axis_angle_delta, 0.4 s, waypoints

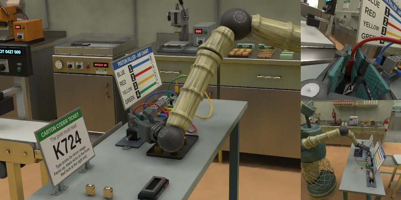R 819 222 84, 88 -47 1, -47 -88 -1, 13. Camera -44 1609 617, 48 -84 -27, -87 -49 -3

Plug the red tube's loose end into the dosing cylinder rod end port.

position: 0.0 0.0 0.0; rotation: 0.82 0.52 0.24 0.2; gripper: 2.8
